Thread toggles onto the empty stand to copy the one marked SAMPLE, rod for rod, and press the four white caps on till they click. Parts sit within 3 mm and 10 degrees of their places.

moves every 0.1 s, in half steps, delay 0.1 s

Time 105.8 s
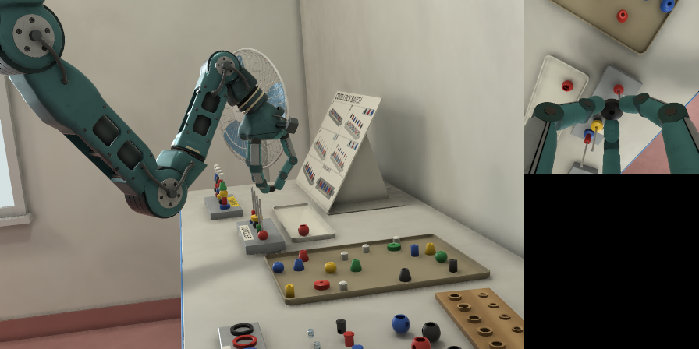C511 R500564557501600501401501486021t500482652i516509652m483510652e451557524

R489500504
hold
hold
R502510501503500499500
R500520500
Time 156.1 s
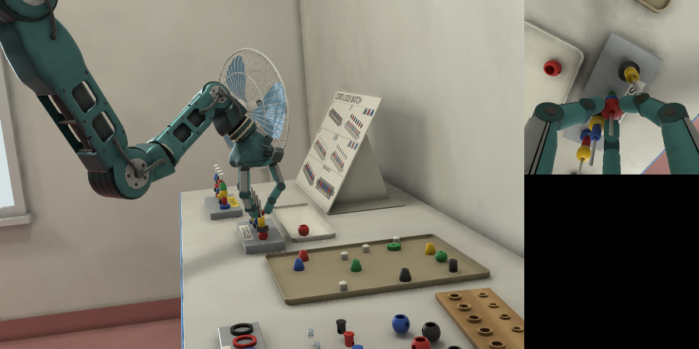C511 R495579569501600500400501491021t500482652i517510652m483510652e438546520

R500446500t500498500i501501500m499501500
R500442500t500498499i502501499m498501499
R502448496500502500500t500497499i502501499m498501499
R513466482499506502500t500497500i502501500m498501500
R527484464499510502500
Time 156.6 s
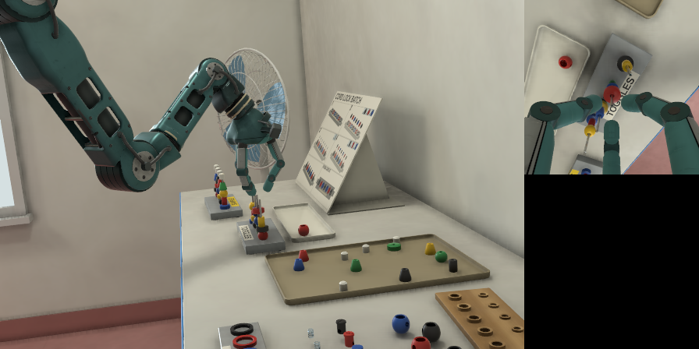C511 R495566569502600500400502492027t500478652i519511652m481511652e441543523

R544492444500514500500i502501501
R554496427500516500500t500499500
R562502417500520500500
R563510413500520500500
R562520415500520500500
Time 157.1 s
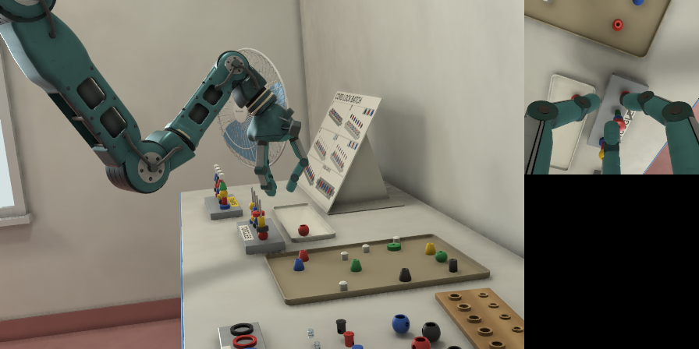C511 R507565552501600500400501506031t500476652i521512653m480512652e446543518

R562530417500518500500
R558536419497518501500
R557540421498516499500
R559540422500516500500
R558540419500516500500
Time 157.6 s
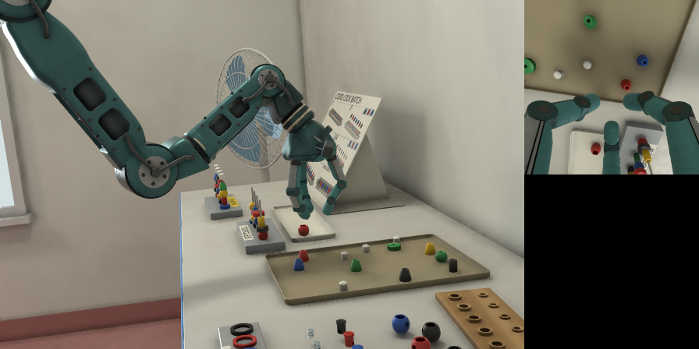C511 R523573531500600500402500522031t500476652i521512653m480512652e451544509

R556538423500514500500
R553538428499512497500
R544534444499510497500
R529528461501508498500
R513516482
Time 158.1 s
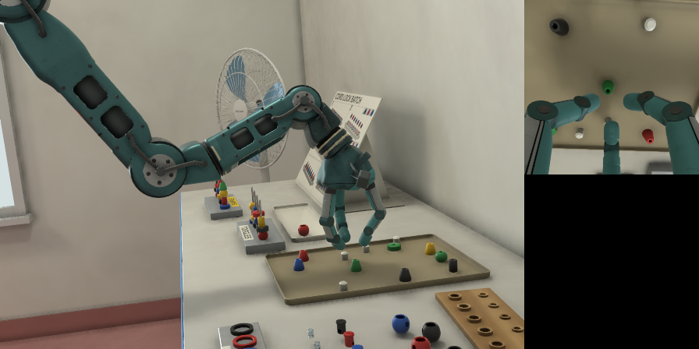C511 R536583514499600500405500533031t500476652i521512653m480512652e457542502

hold
R500500500498500499500
hold
hold
R499516502t500502500i498499500m501499500
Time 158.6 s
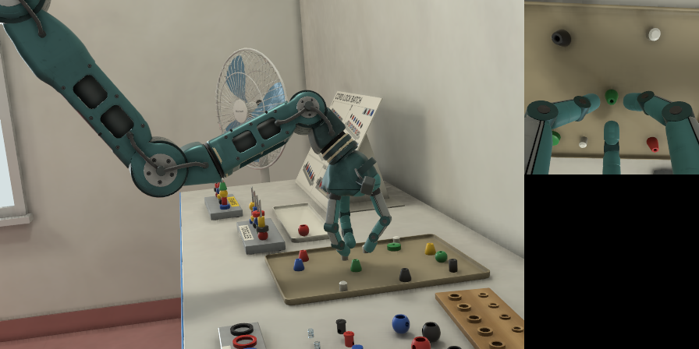C511 R537585512500600500406500534031t500476652i521512653m480512652e458542501

R499532502t500503499i495497498m504498499
R499538502t500501500i499499500m501499500
R500530500t500502499i496498498m503498499
R500522500t500500501i501501501m499501501
R500514500
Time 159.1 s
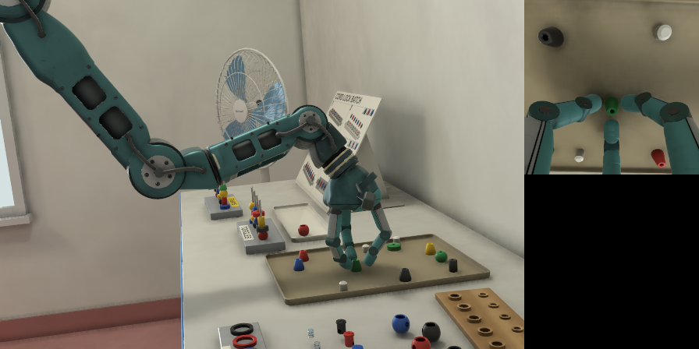C511 R537591512500600500406500534025t500478652i517510651m482510652e457542501

Rt500499501
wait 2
Rt500505500i495497500m505497500
hold
Rt500506500
Rt500505500i495497500m505497500
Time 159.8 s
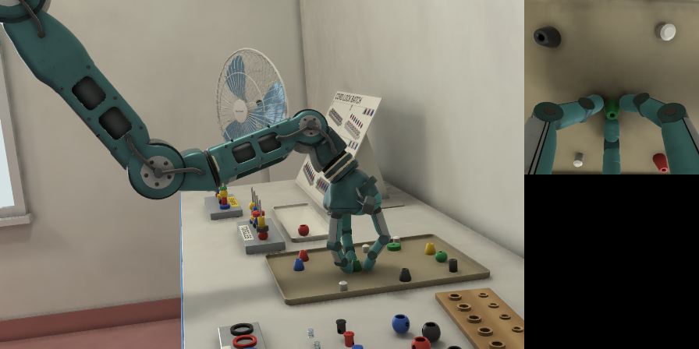C511 R537593512500600500406500534020t500481653i516509653m484509653e457542501

Rt500505500i495497500m505497500
Rt500501500i499500500m502499500
Rt500504498i495497497m505497497
Rt500507496i491495494m509495494
Rt500510495i488493493m511493493
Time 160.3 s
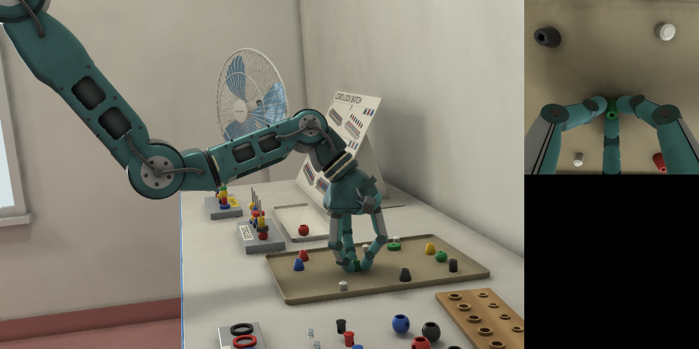C511 R537593512500600500406500534013t500485653i513507653m487507653e457542501

hold
R500494500
R500482500
R497464505500498500500
R492446516
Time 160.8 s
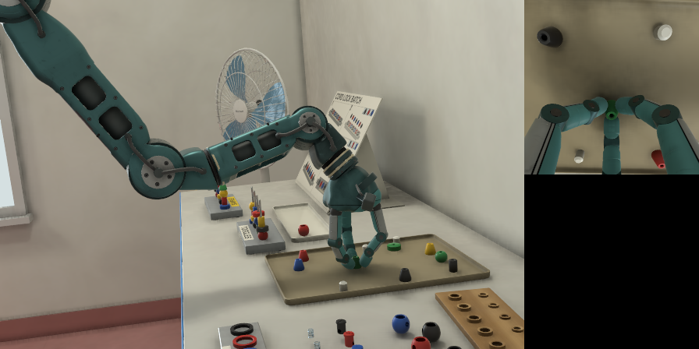C511 R537590512500600500406500534012t500486652i512507652m488507652e457542501

R479438539500494500500
R463442564500488500500
R453454582499484502500
R450460587499482502500
R449462589500482500500
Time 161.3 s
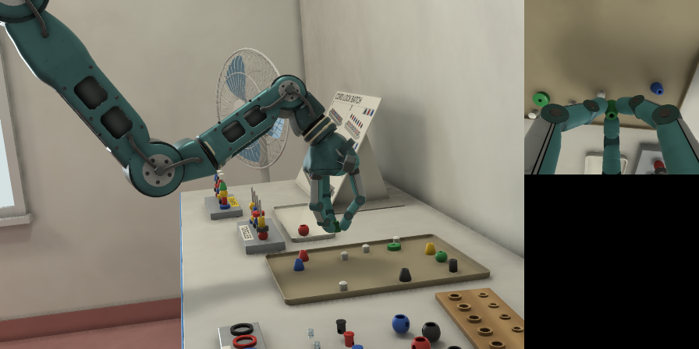C511 R529577526500600499403500525012t500486652i512507652m488507652e455542506

R449464589502480501500
R449464589501480503500
R451462590501480503500
R451466590500482500500
R449472589500482500500
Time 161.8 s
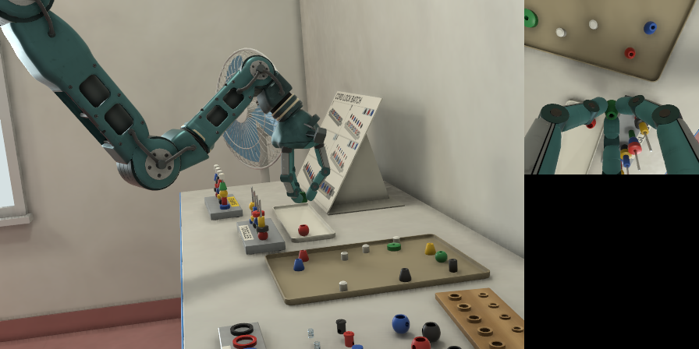C511 R516567549500600500400500508012t500486652i512507652m488507652e452542516

R448480590502480501500
R447488594501480503500
R446496596500480500500
R447500594500480500500
R449502589502480501500
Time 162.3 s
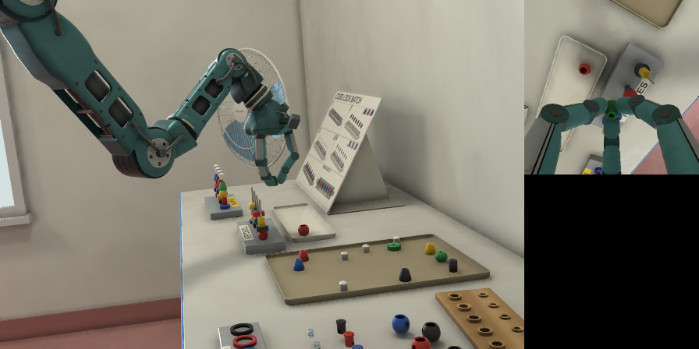C511 R502564573500600499400500491012t500486652i512507652m488507652e447539527

R454500584502484501500
R460502572502486501500
R468500556500490500500
R479500534500494500500
R492498516
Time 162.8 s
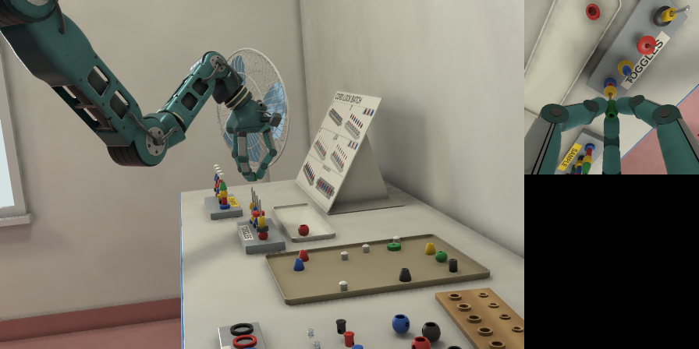C511 R492564591500600499402500478012t500486652i512507652m488507652e443535536

hold
R501500498502500501500
hold
hold
R500510500499500497500
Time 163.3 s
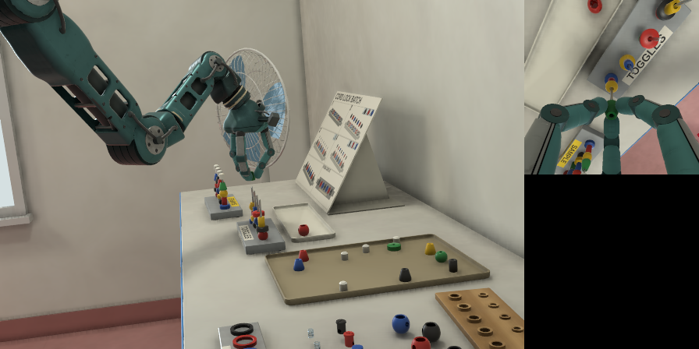C511 R491564592500600500403500478012t500486652i512507652m488507652e443534537

R500520500498500495500
R498522499
R499518497
R500518500
R500522500
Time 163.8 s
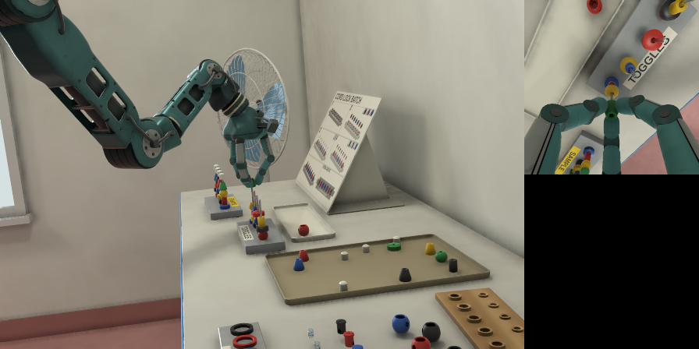C511 R491568592502600499403502478012t500486652i512507652m488507652e442536536

R500532500
R500538500
R500532500
R500518500
R500508500
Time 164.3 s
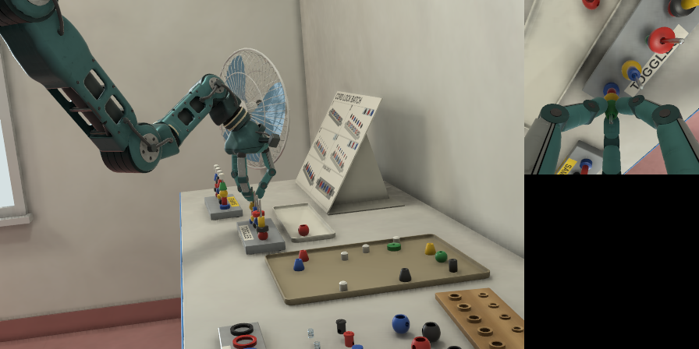C511 R491576592502600499403502478012t500486652i512507652m488507652e441537534

hold
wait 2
R500496500t500504498i495496497m505497497
R500488500t500501500i499500500m501500500
R500472500t500499500i501500500m499500500
R500456500t500498500i501501500m499501500
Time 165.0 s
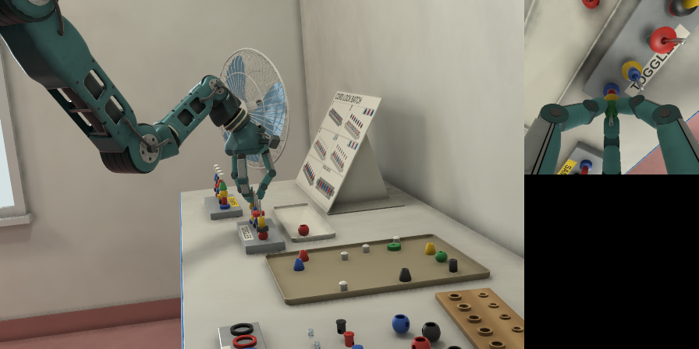C511 R491576592502600499403502478013t500485653i513507653m487508652e440537534

R500452500t500498499i502501499m498501499
R502458496t500497500i502501500m498501500
R508474479500504500500t500495500i505503500m495503500
R516488459500506500500t500495500
R526496435500510500500
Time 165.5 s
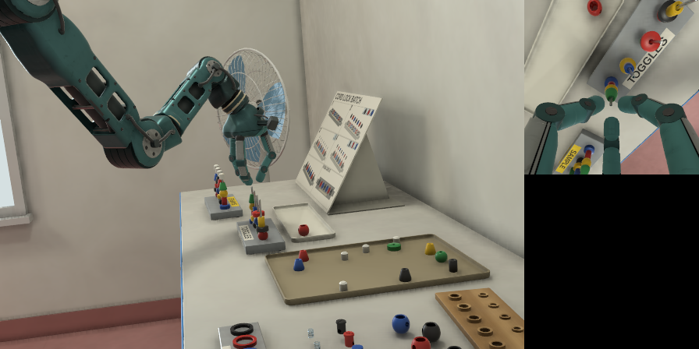C511 R492566591502600499402502478020t500481653i516509652m484509652e442536536

R532496418499512502500
R537496407499514502500
R539496403499516502500
R537498402500516500500
R536498404500516500500
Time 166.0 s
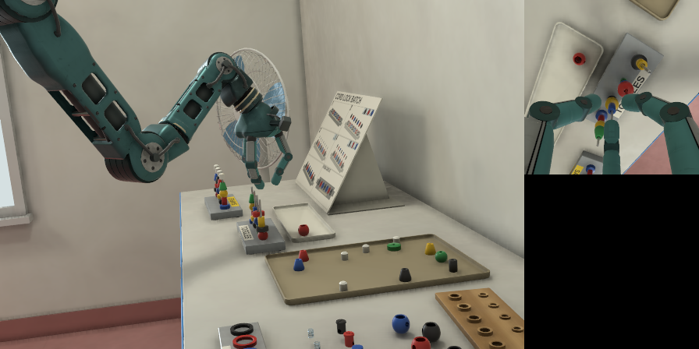C511 R500565570501600500401501489028t500478652i519511653m481511652e445541525

R536510404499518502500
R536524409499518502500
R535544417500516500500
R530558426500512500500
R524568434499510502500
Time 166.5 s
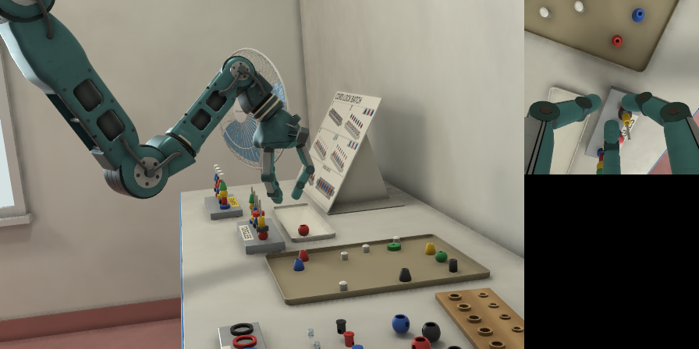C511 R509569547501600500400501504028t500478652i519511653m481511653e446545513

R522568442500510500500
R520556452500508500500
R514538462500506500500
R508518479
R501506494498502499500
